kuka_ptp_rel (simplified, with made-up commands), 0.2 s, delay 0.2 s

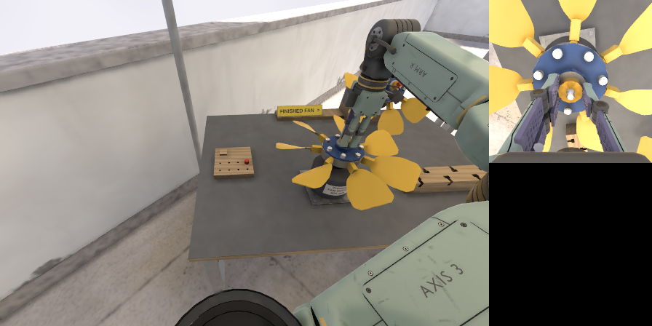R joints 78 116 -89 76 -64 98 99, 684 -338 219, 0 0 -100, 99 -15 0, 30. Torso joints 604. Base. Camera 238 -6 558, 72 -5 -69, -7 -100 0

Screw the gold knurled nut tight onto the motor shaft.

PTP_REL {A1 0.05, A2 0.29, A3 -0.35, A4 0.03, A5 0.38, A6 -0.30, A7 3.21}
GRIP(20.4)
